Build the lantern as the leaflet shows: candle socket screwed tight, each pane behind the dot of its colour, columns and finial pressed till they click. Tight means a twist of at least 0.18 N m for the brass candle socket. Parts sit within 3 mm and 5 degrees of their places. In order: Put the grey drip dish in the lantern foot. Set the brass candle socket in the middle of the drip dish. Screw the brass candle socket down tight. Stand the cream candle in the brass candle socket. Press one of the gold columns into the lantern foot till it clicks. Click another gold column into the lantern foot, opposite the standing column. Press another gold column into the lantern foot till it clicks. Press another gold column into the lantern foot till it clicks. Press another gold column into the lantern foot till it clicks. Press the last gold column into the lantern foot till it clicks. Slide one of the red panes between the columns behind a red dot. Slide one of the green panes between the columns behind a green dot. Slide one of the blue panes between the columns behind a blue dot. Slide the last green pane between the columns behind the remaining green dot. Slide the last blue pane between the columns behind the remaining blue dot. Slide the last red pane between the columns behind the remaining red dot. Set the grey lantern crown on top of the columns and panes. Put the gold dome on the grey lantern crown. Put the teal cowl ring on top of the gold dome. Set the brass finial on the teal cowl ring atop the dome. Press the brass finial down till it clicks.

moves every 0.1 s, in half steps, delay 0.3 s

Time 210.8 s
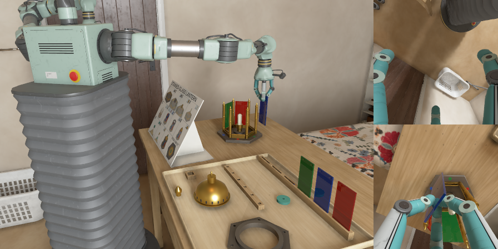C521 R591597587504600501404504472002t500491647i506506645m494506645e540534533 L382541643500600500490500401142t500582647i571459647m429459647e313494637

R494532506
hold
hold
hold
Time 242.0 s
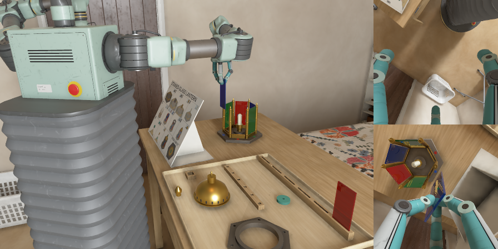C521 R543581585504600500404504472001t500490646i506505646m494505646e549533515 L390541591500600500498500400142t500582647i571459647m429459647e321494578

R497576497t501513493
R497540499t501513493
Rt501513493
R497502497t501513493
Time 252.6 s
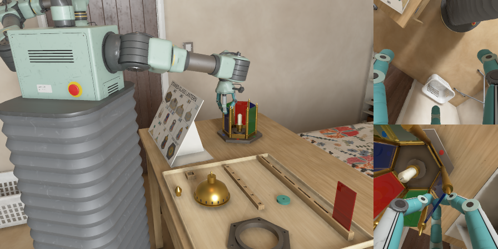C521 R549612587504600503403504474012t500486646i512507646m488508646e547548515 L390541591500600500498500400142t500582647i571459647m429459647e321494578

hold
hold
hold
R497480499
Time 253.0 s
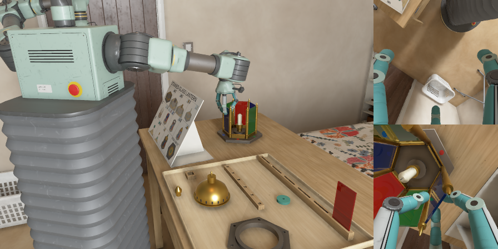C521 R549612587504600503403504474026t500479646i518510647m482510647e547548515 L390541591500600500498500400142t500582647i571459647m429459647e321494578

R497462499
R497442499
R500436492
R507432468
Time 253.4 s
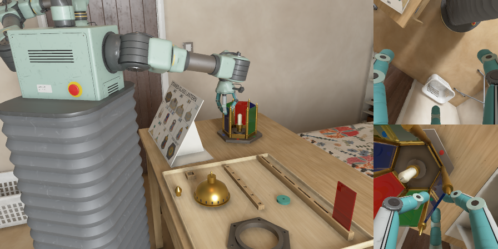C521 R549611587504600503403504474026t500479646i518510647m482510647e547547515 L390541591500600500498500400142t500582647i571459647m429459647e321494578

R519434440
R529454407
R537474384
R539494370
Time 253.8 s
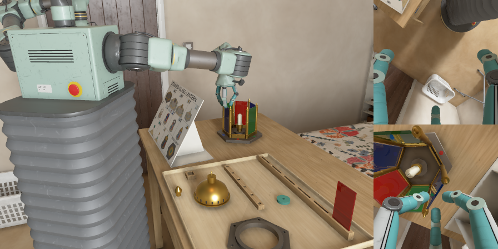C521 R549601585504600503403504474026t500479646i518510647m482510647e550542511 L390541591500600500498500400142t500582647i571459647m429459647e321494578

R542500367
R540502368499500503500
R541500370
R541500370
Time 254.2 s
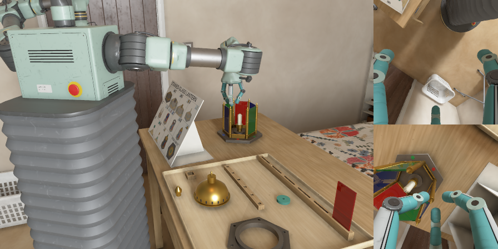C521 R555596569504600503403505474026t500479646i518510647m482510647e555539497 L390541590500600500498500400142t500582647i571459647m429459647e321494578

R540500368
R542500367
R542500367498498501500
R542500367
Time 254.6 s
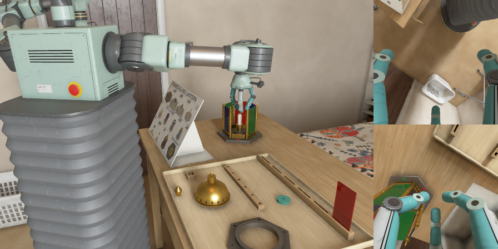C521 R563597545503600503403504474026t500479646i518510647m482510647e558532470 L390541591500600500498500400142t500582647i571459647m429459647e321494578

R540500368
R540500368
R540500368
R540500368499500503500
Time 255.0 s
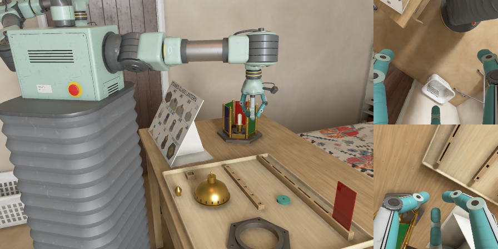C521 R569598526503600502404503474026t500479646i518510647m482510647e556524456 L390541590500600500498500400142t500582647i571459647m429459647e321494578

R542500367
R543502369e466472439
R543502369
R541500370
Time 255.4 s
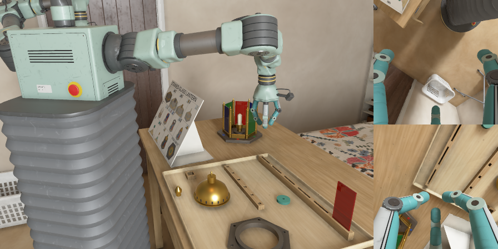C521 R577598501502600502404502473026t500479646i518510647m482510647e549512439 L390541591500600500498500400142t500582647i571459647m429459647e321494578

R540500368
R540500368
R540500368e473498460
R542500367498498501500e479508467
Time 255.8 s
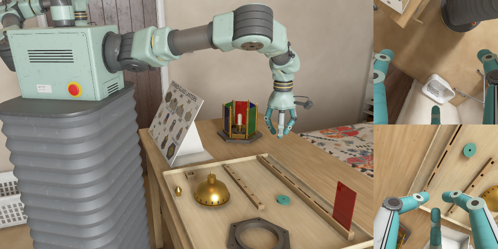C521 R585599480501600502404502473026t500479646i518510647m482510647e543508429 L390541591500600500498500400142t500582647i571459647m429459647e321494578

R543500369
R542500367
R540500368
R540500368
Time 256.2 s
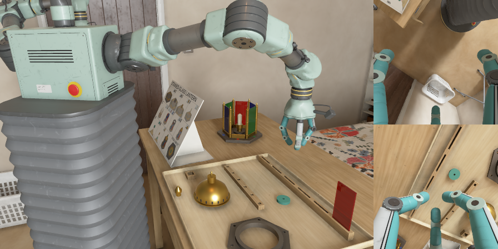C521 R591600461501600502404501473026t500479646i518510647m482510647e539508424 L390541591500600500498500400142t500582647i571459647m429459647e321494578

R540500368498500501500
R542502372
R538506379
R531514404
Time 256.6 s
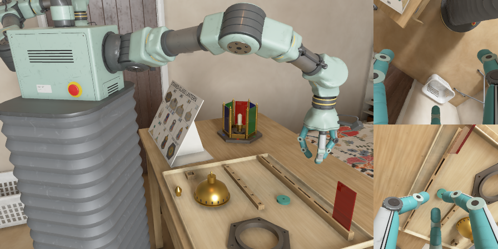C521 R599600436501600501404501473026t500479646i518510647m482510647e537511420 L390541591500600500498500400142t500582647i571459647m429459647e321494578

R521518433
R510514465
hold
hold
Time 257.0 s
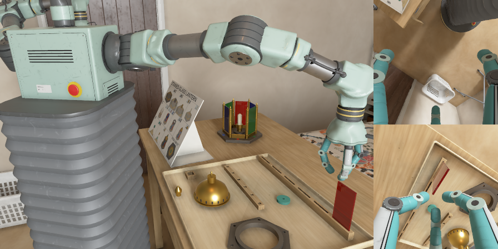C521 R605602417500600501404500473026t500479646i518510647m482510647e540519423 L390541590500600500498500400142t500582647i571459647m429459647e321494578

hold
hold
hold
R497512499
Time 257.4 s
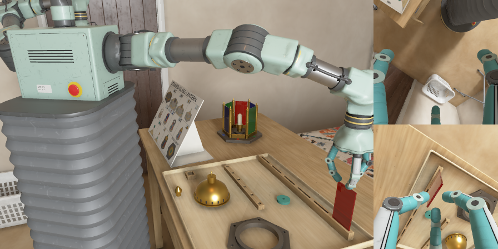C521 R606604415500600500404500472026t500479646i518510647m482510647e541521423 L390541591500600500498500400142t500582647i571459647m429459647e321494578

R497528499
R497540499500498500500
R497540499
R497534499
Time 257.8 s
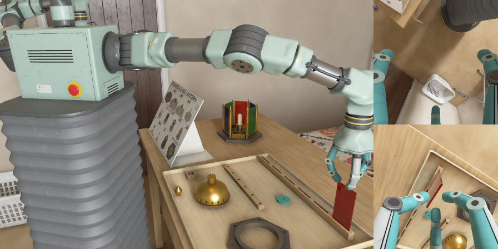C521 R606606415500600500404500472026t500479646i518510647m482510647e541522424 L390541591500600500498500400142t500582647i571459647m429459647e321494578

R497524499
R497512499
hold
hold
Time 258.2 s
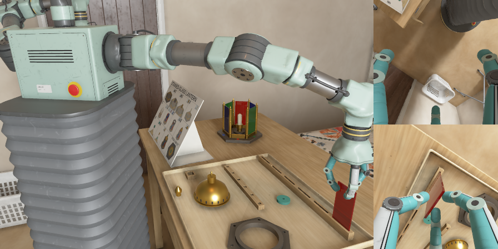C521 R606612415500600500404500472026t500479646i518510647m482510647e542526425 L390541591500600500498500400142t500582647i571459647m429459647e321494578

Rt500504500i496498500m504498500
Ri495497500m505497500
Rt500504500
Rt500504501i495497500m505497500
Rt500504501i495497500m505497500
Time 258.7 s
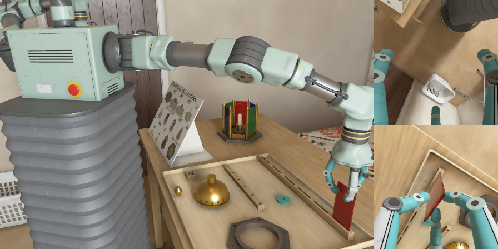C521 R606613415500600500404500472022t500481646i517510647m483510647e542527425 L390541591500600500498500400142t500582647i571459647m429459647e321494578

Rt500505500i495497500m505497500
Rt500506499i495497499m505497499
Rt500506499i495497499m505497499
Rt500501499i499499499m505497499
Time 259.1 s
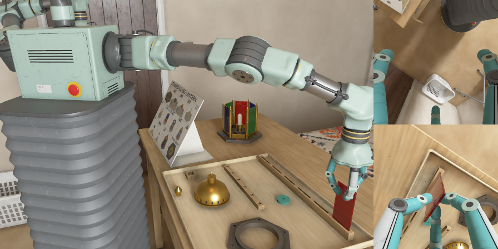C521 R606613415500600500404500472010t500486647i511506647m489506647e542527425 L390541591500600500498500400142t500582647i571459647m429459647e321494578

Rt500503498i497498498m503498498
Rt500507496i492495495m507495495
Rt500512494i488492492m511493492
Rt500513494i487491492m512492492
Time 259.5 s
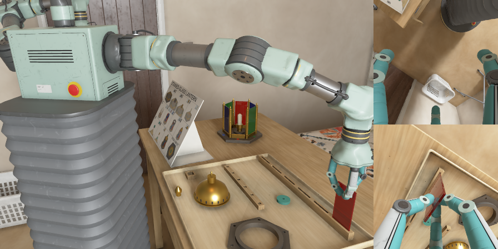C521 R606613415500600500404500472005t500488648i508505647m492505648e542527425 L390541591500600500498500400142t500582647i571459647m429459647e321494578

hold
Ri489492493m511491492
hold
hold
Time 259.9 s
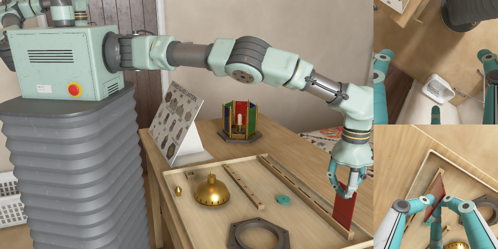C521 R606613415500600500404500472001t500490647i506505646m494505646e542527425 L390541591500600500498500400142t500582647i571459647m429459647e321494578

R497478499e496494493
R496460499e493478492
R494444506e490460488
R488440521500496500500e490448488
R480452557500488500500i490491492e483444486
R470468591500482500500
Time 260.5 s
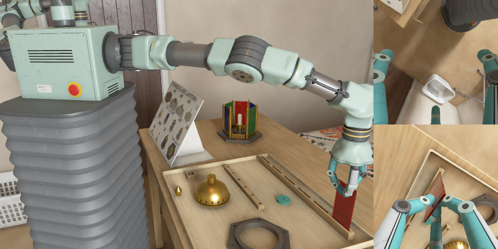C521 R606611415500600500404500472001t500489647i506505646m494504646e541526424 L390541591500600500498500400142t500582647i571459647m429459647e321494578

R463484616502476499500
R460492626502476499500
R458494628502474499500
R458494628502476499500e507478515
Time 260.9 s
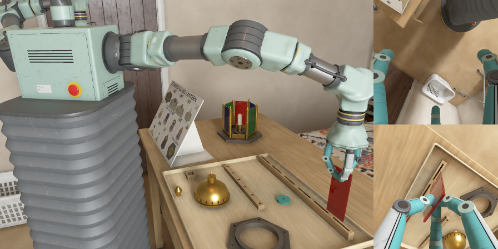C521 R603603424500600500406500465001t500489647i506504646m494504646e538515421 L390541590500600500498500400142t500582647i571459647m429459647e321494578

R458494628502474499500e512488519
R458496628503474501500i491490494m510490493
R458496628503474501500
R459496630502474499500
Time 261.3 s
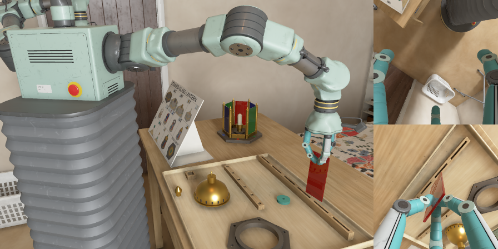C521 R597603446501600500412500452001t500489647i506504646m494504646e539510423 L390541591500600500498500400142t500582647i571459647m429459647e322494578

R459496630502476499500
R458494628502474499500e531514547
R457496629502476499500e532522549
R456496627502474499500
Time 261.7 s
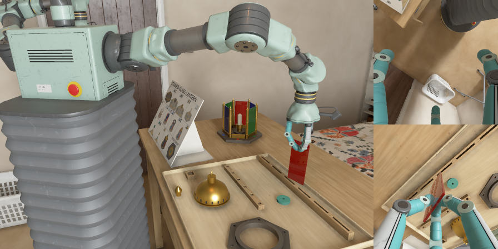C521 R591602468500600501420501440001t500489647i506504646m494504646e543509429 L390541591500600500498500400142t500582647i571459647m429459647e321494578

R458496628502474499500
R458494628502474499500
R458494628502476499500
R458494628502476499500
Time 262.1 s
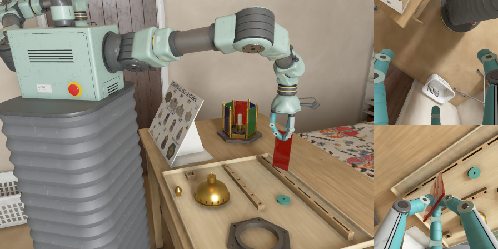C521 R584602489501600502430501429001t500489647i506504646m494504646e548513437 L390541591500600500498500400142t500582647i571459647m429459647e321494578

R458496628502476499500
R458496628502474499500
R458496628502474499500
R458494628501474497500
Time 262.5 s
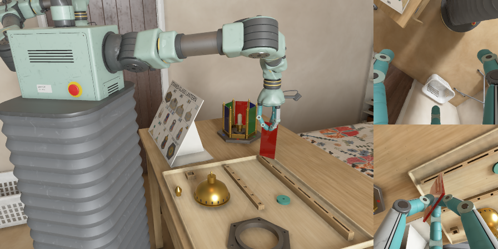C521 R578602511500600502441502419001t500489647i506504646m494504646e554519449 L390541591500600500498500400142t500582647i571459647m429459647e321494578

R458494628501474497500
R458494628501474497500
R458494628502474499500t500513493i492490493m509490493e502550621
R458494628502476499500
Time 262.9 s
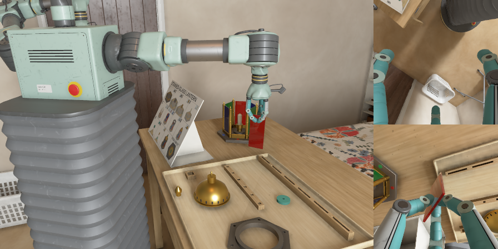C521 R571602533500600503454503411001t500489647i506504646m494504646e557530465 L390541591500600500498500400142t500582647i571459647m429459647e321494578

R458496626501476497500
R461500617501478497500
R469510587501482497500
R481520552
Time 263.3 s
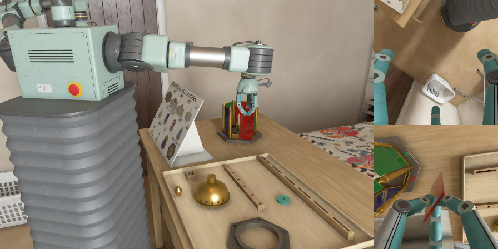C521 R565602554500600504467503406001t500489647i506504646m494504646e557537485 L390541591500600500498500400142t500582647i571459647m429459647e321494578

R490518522502494499500
R495510506
hold
hold
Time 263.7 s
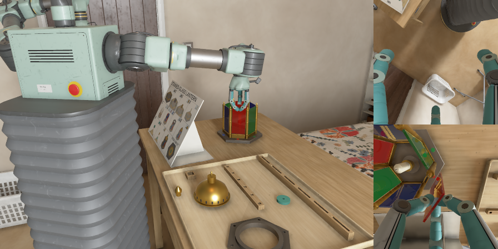C521 R560604569501600504476504403001t500489647i506504646m494504646e555541496 L390541591500600500498500400142t500582647i571459647m429459647e321494578

hold
hold
R500498506501500497500
R502500514t500514492i493490494m508490493
